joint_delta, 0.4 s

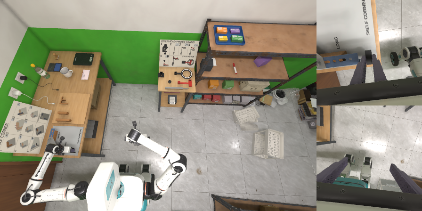R joints 142 29 -104 94 -44 100 -117, 371 -122 349, 0 0 -100, 0 -100 0, 128. L joints 61 101 -64 112 94 -86 11, 313 505 70, -1 0 -100, -2 -100 0, 18. Torso joints 277. Base. Camera 247 -248 1425, 35 -1 -94, 0 -100 1

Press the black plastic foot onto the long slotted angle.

L499500500493499501493482 B500500500
